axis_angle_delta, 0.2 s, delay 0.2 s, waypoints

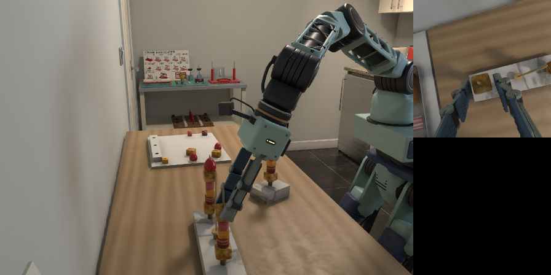R 664 413 172, 42 -1 -91, -1 -100 1, 43. Base. Camera 793 1010 504, -14 -94 -31, -99 15 -1

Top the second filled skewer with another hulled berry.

position: -1.4 0.1 0.5; rotation: 0.53 -0.10 -0.84 0.4
base: 0.0 0.1 0.0
